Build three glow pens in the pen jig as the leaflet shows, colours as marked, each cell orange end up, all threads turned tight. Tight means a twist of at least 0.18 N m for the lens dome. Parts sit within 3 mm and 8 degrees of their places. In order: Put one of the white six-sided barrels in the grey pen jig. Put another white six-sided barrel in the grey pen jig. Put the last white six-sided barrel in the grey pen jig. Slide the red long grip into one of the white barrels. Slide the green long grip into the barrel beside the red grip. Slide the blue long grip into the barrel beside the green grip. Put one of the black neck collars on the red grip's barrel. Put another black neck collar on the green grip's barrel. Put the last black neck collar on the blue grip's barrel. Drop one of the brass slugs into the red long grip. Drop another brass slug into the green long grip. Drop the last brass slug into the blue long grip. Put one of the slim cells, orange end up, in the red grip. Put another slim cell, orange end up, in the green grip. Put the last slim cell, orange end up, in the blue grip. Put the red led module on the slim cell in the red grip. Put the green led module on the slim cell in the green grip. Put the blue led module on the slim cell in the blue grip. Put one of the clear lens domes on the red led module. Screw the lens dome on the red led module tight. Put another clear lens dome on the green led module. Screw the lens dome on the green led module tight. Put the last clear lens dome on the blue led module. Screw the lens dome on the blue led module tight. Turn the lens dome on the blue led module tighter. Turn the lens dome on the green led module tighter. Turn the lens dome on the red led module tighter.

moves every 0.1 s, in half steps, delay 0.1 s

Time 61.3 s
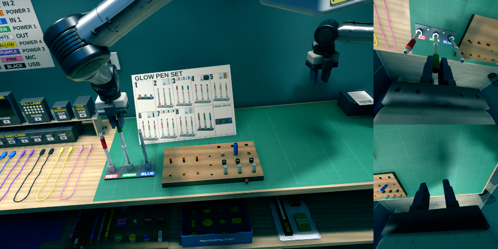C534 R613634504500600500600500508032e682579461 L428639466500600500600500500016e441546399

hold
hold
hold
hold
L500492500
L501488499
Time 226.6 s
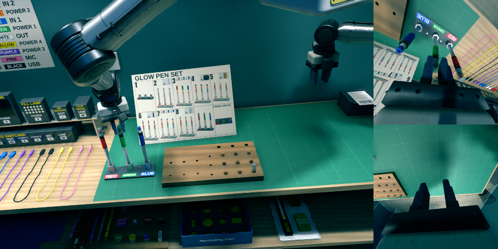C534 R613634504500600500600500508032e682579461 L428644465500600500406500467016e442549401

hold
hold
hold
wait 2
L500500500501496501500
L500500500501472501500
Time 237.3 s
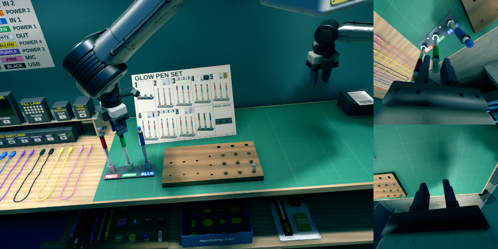C534 R613634504500600500600500508032e682579461 L428644465500600500562500422026e447557398

L501502499500390500500
L501500499500392500500
L499498501500392500500
L499500501500390500500
L500502500500390500500
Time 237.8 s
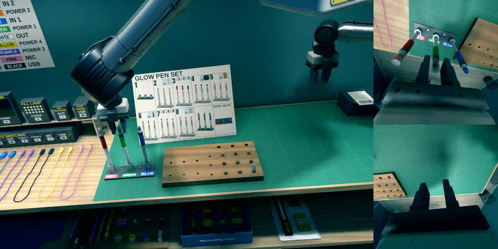C534 R613634504500600500600500508032e682579461 L428644466500600500599500517026e451561396

L501502499500390500500
L500500500500390500500
L500500500500390500500
L500500500500390500500
L500500500500392500500
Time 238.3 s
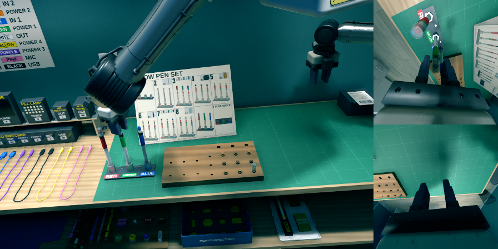C534 R613634504500600500600500508032e682579461 L428644466500600500549500587026e456567395

L501500501500392500500e524522502
L501500501500390500500
L500500500500390500500
L500502500500390500500
L500500500500390500500
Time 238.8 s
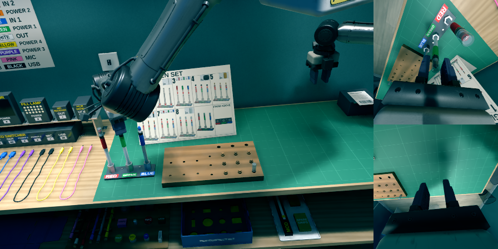C534 R613634504500600500600500508032e682579461 L428644466500600500447500585026e463573396

L500500500500392500500
L501500499499392501500e534526512
L500500500499392501500
L499500501500394500500
L501500501500406500500e546530528
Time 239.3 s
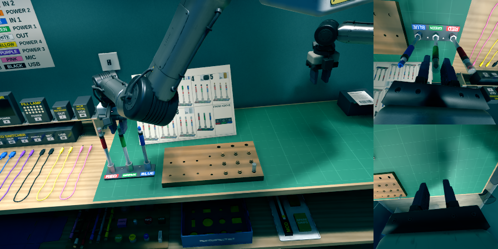C534 R613634504500600500600500508032e682579461 L428644465500600500400500505026e472580399

L501500501500424500500e554534536
L501500501500456500500
L500502500499484501500
hold
hold
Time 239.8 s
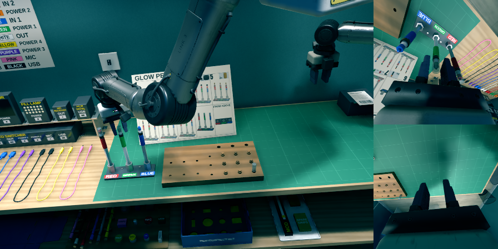C534 R613634504500600500600500508032e682579461 L428644465500600500408500460026e482586405

L501500501500500500486
hold
hold
hold
hold
hold
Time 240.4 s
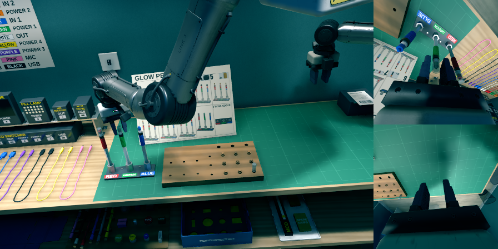C534 R613634504500600500600500508032e682579461 L428644466500600500408500460024e482586405

L500500500500506500500e506502503
L500500500500528500500e508504506
L500500500500556500496
L500500500500582500500
L499500499500600500500
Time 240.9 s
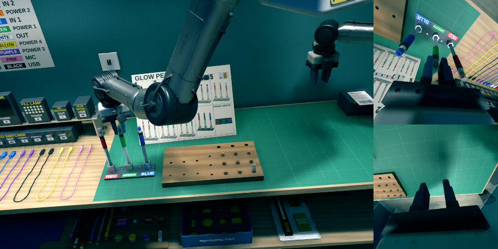C534 R613634504500600500600500508032e682579461 L428644466500600500404500472016e482586405

L500500500501608499500
L500500500500610500500
L500500500500610500500
L500500500500610500500
L500500500500610500500
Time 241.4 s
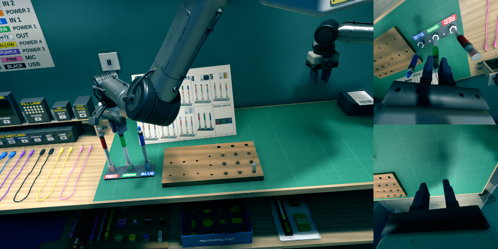C534 R613634504500600500600500508032e682579461 L428644466499600500425500566016e472580399

L500500500500610500500
L500500500500608500500
L500500500499608499500
L500500500499608499500
L500500500500610500500
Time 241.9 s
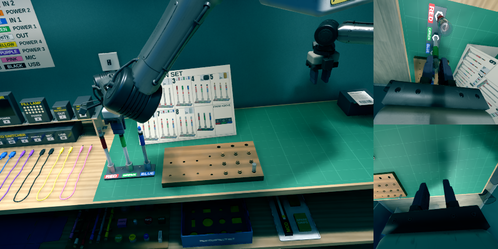C534 R613634504500600500600500508032e682579461 L428644466500600500512500599016e463573396

L500500500500610500500
L500500500500610500500
L500500500500610500500
L500500500500608500500
L500500500500608500500
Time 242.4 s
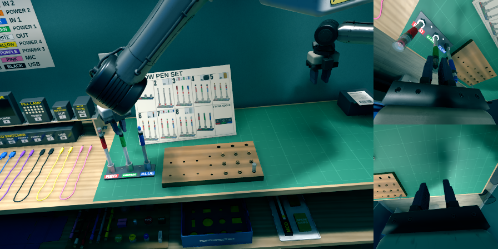C534 R613634504500600500600500508032e682579461 L428644466499600500584500554016e456566395

L500500500500610500500
L500500500500610500500
L500500500500610500500
L500500500500610500500
L500500500500608500500
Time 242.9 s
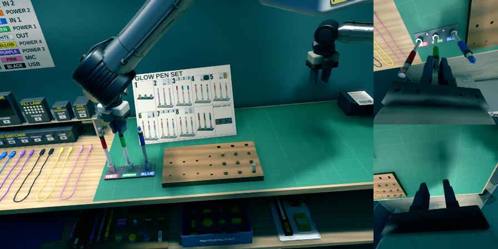C534 R613634504500600500600500508032e682579461 L428644466500600500588500452016e451561396

L500500500500608500500
L500500500500610500500
L500500500500610500500
L500500500500610500500
L500500500500610500500
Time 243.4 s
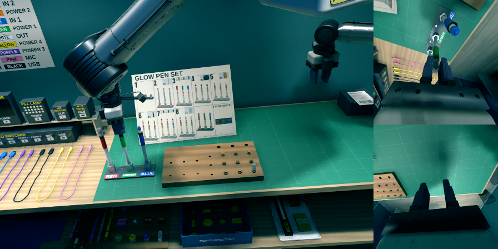C534 R613634504500600500600500508032e682579461 L428644466500600500519500402016e447556398

L500500500500610500500
L500500500500610500500e484476510
L500500500500606500500
L500500500500594500500
L500500500500576500500
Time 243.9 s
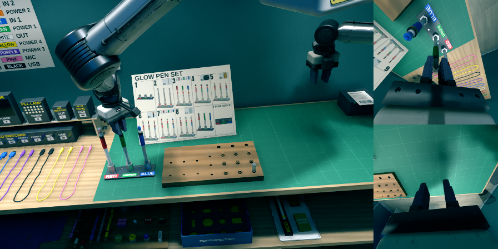C534 R613634504500600500600500508032e682578461 L428645466500600500424500435016e444552400

L500500500500546500500
hold
hold
hold
L500500500500500500517
hold
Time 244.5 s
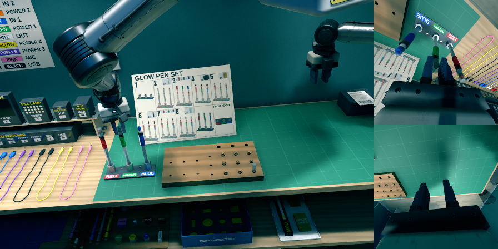C534 R613634504500600500600500508032e682579461 L428645466500600500406500467016e443551401

hold
hold
hold
hold
L500500500500486500500
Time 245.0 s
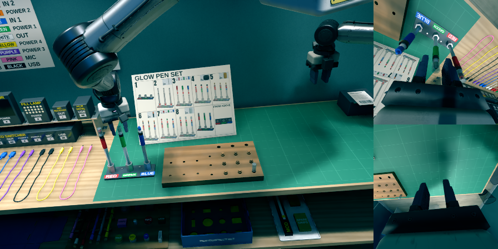C534 R613634504500600500600500508032e682579461 L428645466500600500406500467033e443551401

L500500500500460500500
L500500500500434500500
L500500500500414500500
L500500500501404501500
L500500500501400501500
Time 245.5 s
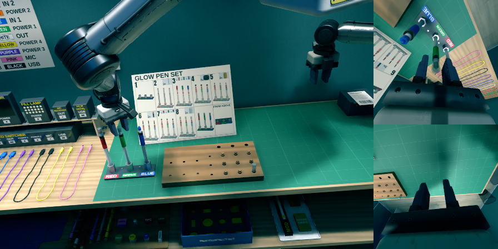C534 R613634504500600500600500508032e682579461 L428644466500600500427500432033e444552400

L500500500500400500500
L500500500500400500500
L500500500500400500500
L500500500500400500500
L500500500500406500500
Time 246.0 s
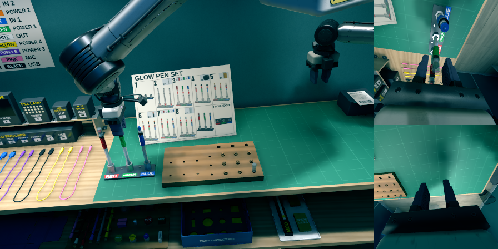C534 R613634504500600500600500508032e682579461 L428644465500600500507500400033e446555398

L500500500500420500500
L503486500500444500500
L503462500500472500500
L521448496500486500500
L555452491500480500500
